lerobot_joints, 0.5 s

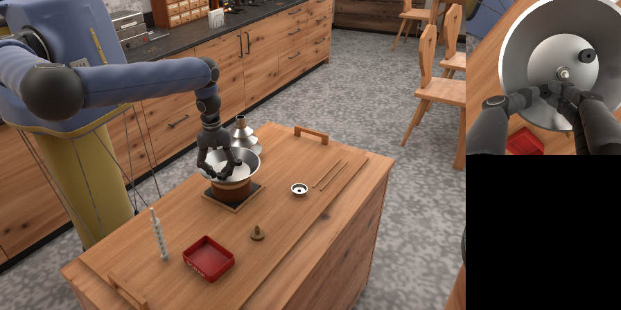R joints 97 24 -105 109 -77 1 139, 690 -23 136, 1 0 -100, 81 58 1, 13, tips 0 -18 176, 15 18 178, -15 17 178. Torso joints 716. Base. Camera 1296 -821 863, -47 69 -55, 85 51 -8
{"j1.pos": 96.7, "j2.pos": 23.9, "j3.pos": -104.8, "j4.pos": 108.9, "j5.pos": -76.6, "j6.pos": 0.8, "j7.pos": 138.9, "grip.pos": 9, "thumb_x.pos": 0.0, "thumb_y.pos": -18.2, "thumb_z.pos": 175.9, "index_x.pos": 15.2, "index_y.pos": 18.3, "index_z.pos": 177.6, "middle_x.pos": -15.2, "middle_y.pos": 16.7, "middle_z.pos": 178.2, "t1.pos": 716.5, "forward.pos": 0.0, "left.pos": 0.0, "turn_left.pos": 0.0}

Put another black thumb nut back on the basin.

{"j1.pos": 99.0, "j2.pos": 23.1, "j3.pos": -107.8, "j4.pos": 108.7, "j5.pos": -73.7, "j6.pos": 2.4, "j7.pos": 150.6, "grip.pos": 11, "thumb_x.pos": 0.0, "thumb_y.pos": -20.9, "thumb_z.pos": 176.3, "index_x.pos": 15.2, "index_y.pos": 21.3, "index_z.pos": 177.7, "middle_x.pos": -15.2, "middle_y.pos": 19.6, "middle_z.pos": 178.0, "t1.pos": 716.2, "forward.pos": 0.0, "left.pos": 0.0, "turn_left.pos": 0.0}
